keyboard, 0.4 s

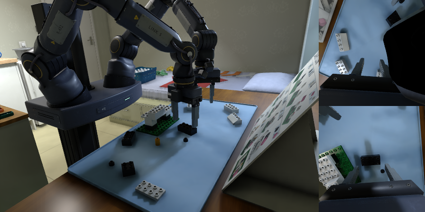R 68 290 640, 0 100 0, 65 0 -76, 77. L 157 265 762, 0 100 0, -100 0 10, 46. Base. Camera 346, -2 34 94, 100 7 0

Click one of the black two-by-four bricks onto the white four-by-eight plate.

R> d7 f4 w11 L> d78 f19 w33 q11
